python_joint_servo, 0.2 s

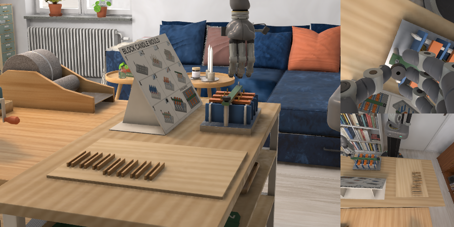R joints 35 32 1 91 -19 70 -172, 539 -326 935, -2 3 -100, -47 88 4, 20, tips 0 -21 176, 30 16 177, 0 22 179, -30 14 177. Torso joints 696. Camera -26 1428 1264, 41 -87 -26, -90 -43 -1
arm.servo_j([0.619, 0.552, 0.023, 1.590, -0.333, 1.214, -2.996])
arm.gripper.move(0.020)
arm.move_thumb(0.000, -0.021, 0.176)
arm.move_index(0.030, 0.016, 0.177)
arm.move_middle(0.000, 0.022, 0.179)
arm.move_ring(-0.030, 0.014, 0.177)
torso.move(0.696)

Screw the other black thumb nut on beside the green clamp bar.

arm.servo_j([0.644, 0.557, 0.056, 1.605, -0.341, 1.179, -2.984])
arm.gripper.move(0.005)
arm.move_thumb(0.000, -0.017, 0.175)
arm.move_index(0.030, 0.017, 0.177)
arm.move_middle(0.000, 0.012, 0.176)
arm.move_ring(-0.030, 0.015, 0.177)
